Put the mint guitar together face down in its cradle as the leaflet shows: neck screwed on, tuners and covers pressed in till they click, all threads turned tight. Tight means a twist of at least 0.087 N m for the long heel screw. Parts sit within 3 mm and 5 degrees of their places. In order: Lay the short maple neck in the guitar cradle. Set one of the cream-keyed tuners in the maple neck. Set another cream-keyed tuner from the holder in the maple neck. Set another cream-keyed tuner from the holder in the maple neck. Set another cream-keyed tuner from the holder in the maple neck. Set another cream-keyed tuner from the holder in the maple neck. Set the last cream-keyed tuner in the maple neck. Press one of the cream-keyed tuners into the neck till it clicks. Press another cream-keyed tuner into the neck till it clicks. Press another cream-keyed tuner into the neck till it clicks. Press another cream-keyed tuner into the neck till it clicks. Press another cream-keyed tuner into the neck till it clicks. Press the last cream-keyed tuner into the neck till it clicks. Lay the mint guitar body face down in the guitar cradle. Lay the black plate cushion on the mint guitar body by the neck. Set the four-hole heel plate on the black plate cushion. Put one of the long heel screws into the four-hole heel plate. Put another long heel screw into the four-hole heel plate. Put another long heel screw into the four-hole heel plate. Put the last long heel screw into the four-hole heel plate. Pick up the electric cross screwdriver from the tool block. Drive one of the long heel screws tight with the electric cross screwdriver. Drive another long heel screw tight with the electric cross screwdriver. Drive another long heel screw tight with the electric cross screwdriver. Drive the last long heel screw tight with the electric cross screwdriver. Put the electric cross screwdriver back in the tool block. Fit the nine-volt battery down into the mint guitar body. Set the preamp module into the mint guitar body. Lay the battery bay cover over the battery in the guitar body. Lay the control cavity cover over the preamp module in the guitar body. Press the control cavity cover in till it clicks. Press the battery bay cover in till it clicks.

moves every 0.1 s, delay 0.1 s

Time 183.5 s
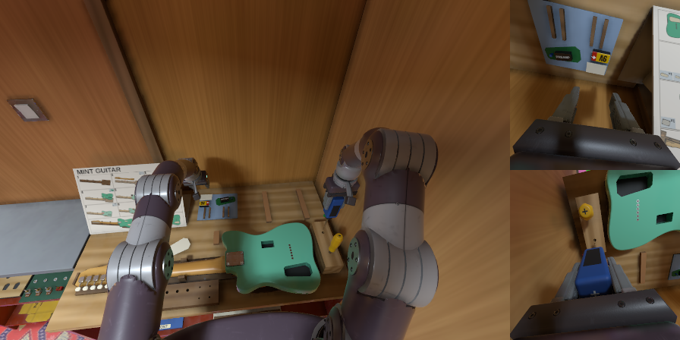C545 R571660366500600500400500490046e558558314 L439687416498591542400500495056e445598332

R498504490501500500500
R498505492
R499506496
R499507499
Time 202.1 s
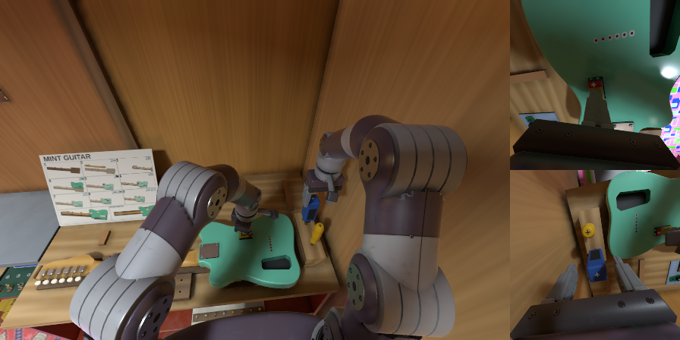C545 R550641355499600501400499490066e546544298 L491678353494600507480505402000e475568307

L501502498496482495500
L500506499498492498500
L499509499500498500500
L499510499
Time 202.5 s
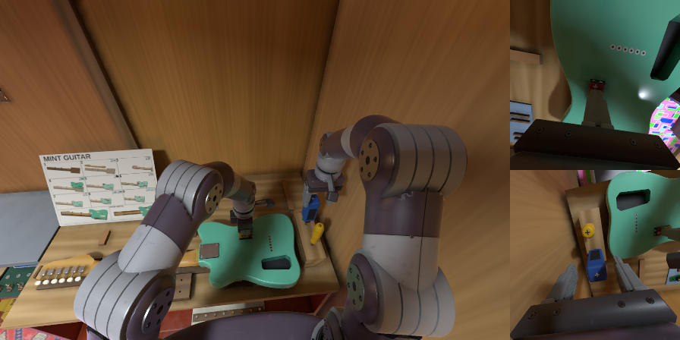C545 R550641355499600501400499490066e547544298 L492679352500600499508499400000e474570309

L499509499
L499512499
L499515499
L499516499
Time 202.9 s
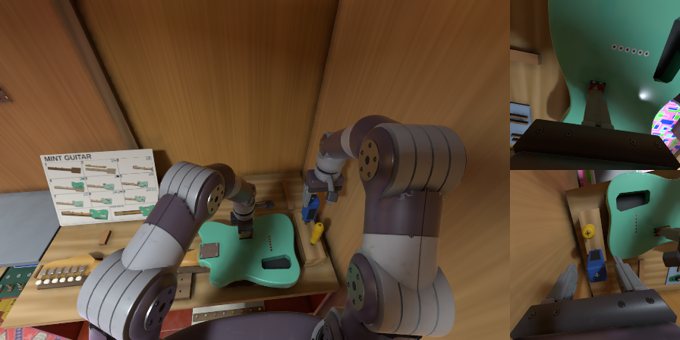C545 R550641356499600501400500490066e547544299 L492681354500600500509500400000e474571311

L499515499
L499514499
L499514499
L498514499
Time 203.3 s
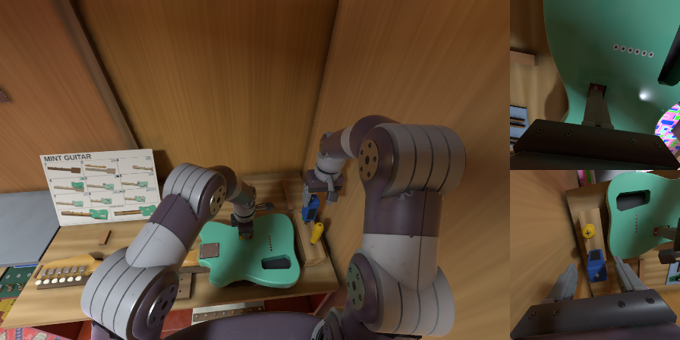C545 R550641356499600501400499490066e546544299 L492684353500600500509500400000e475573312

L498514499
L498514499
L498514499
L498515499
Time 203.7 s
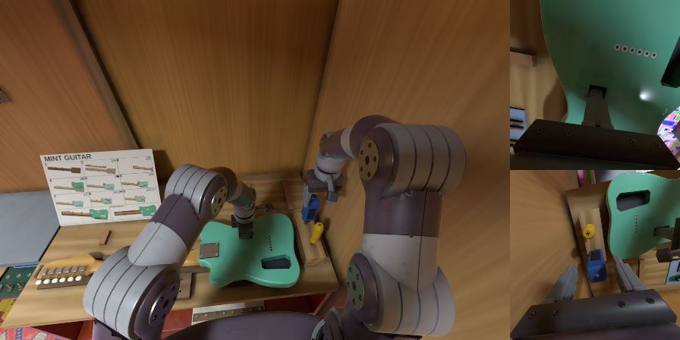C545 R550641356499600501400499490066e546544299 L492685354500600500509500400000e475574313

hold
hold
L498505499
L498496498
L498489498
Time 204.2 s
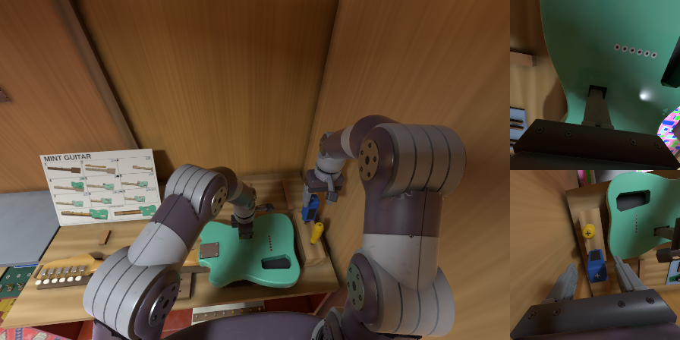C545 R550641356499600501400499490066e546544299 L492685353500600500509500400000e475574312

L499484499501500500500
L499488498
hold
hold
